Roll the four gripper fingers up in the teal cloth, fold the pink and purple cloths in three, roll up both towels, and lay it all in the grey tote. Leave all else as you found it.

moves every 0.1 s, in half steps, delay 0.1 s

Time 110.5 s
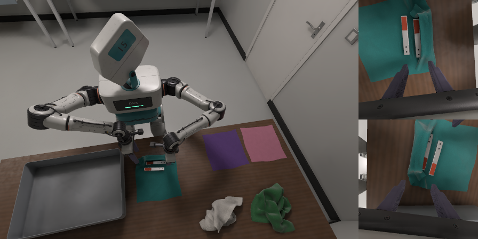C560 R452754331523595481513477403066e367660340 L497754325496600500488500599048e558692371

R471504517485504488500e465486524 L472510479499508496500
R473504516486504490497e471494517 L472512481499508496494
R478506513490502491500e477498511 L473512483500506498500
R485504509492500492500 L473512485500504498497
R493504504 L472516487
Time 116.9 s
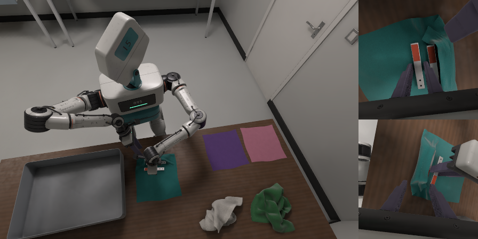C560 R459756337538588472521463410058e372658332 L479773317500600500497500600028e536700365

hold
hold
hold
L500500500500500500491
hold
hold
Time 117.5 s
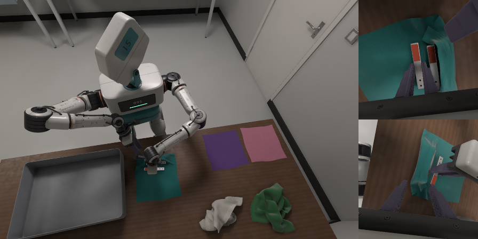C560 R459756337538588472521463410058e372658332 L479773317500600500497500600018e536700365

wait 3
L500486500
L500472500
L500472500
L500480502
L502490509500498500500
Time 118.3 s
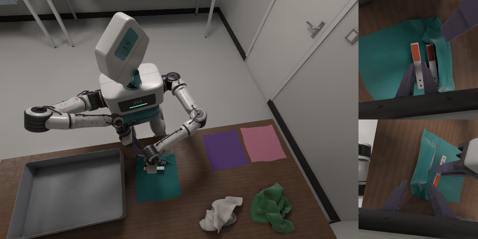C560 R459756337538588472521463410058e372658332 L479768317500600500497500600018e537698365

L506496518
L509498529500498500500
L510498535
L508500533502498500500
L506500526e514492510
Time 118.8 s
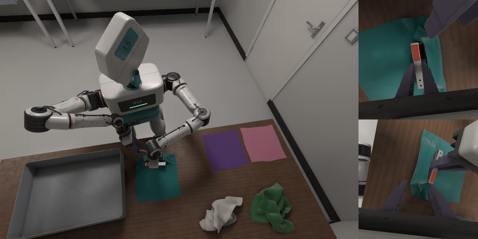C560 R459755337538588472521463410058e372658332 L481768324500600500495500600018e542698368

L504502516
L500504506500500500500
L499508504
L500510502
L500508500
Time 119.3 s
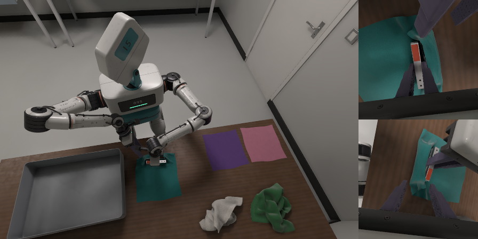C560 R459755337538588472521463410058e372658332 L481769327500600500494500600018e543697369

hold
hold
hold
L500502500500500500510
L500500500500500500505
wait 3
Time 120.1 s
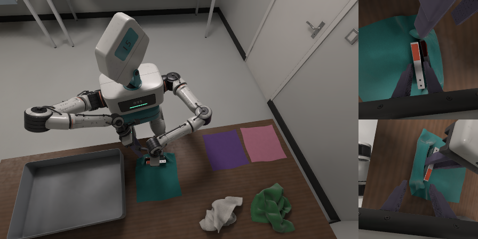C560 R459756337538588472521463410058e372658332 L481769327500600500494500600023e543697369

hold
hold
hold
hold
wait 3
R493498494503506503494 L500484500
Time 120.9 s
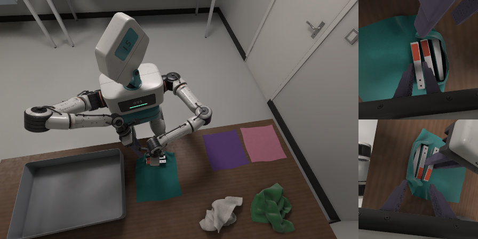C560 R459755337538588472521463410058e372658332 L481769327500600500494500600023e543697369

R486496490505510505492 L500470500
R486496490505510505500 L500468500
R491498494503506505500 L500478502500500500525
R497500497 L499486504
R498500500 L499490510500498500540
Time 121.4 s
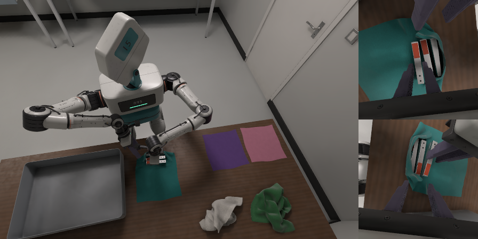C560 R456755335533591473516467407050e371658333 L481763327500600500494500600023e543694369

L500494516500496500540
L499498518500498500540
L498506516500500500521
L497512514
L498516510
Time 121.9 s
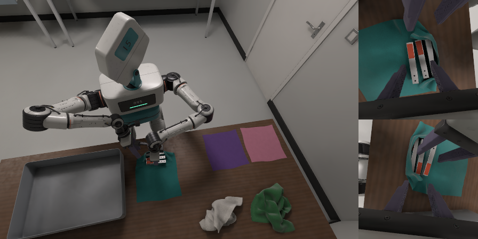C560 R456755335533591473516467407050e371658333 L481763331500600499493501600071e545694371

L500518502
L500520500
L498520500
L500522500
L500524500
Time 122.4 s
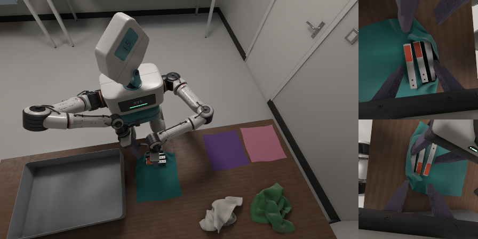C560 R456755335533591473517466407050e371658333 L481769332500600500493500600076e545697370

L500526500e502504500
L500526500
L500514500
hold
L500500500
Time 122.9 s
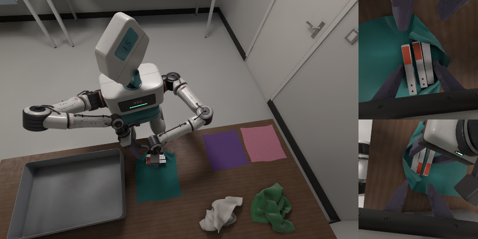C560 R456755335533591473517466407050e371658333 L481773332500600500493500600076e545699370

hold
L500500500500500500486
L500500502
L499500504500500500478
L499500504
L500500502500498500470
L499500504
L499500504502500500485
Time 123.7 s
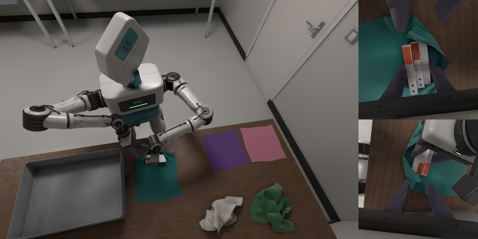C560 R456755335533591473517466407050e371658333 L480773332500600499492501600055e545699370

L499500504
hold
L500500502
hold
L500500502
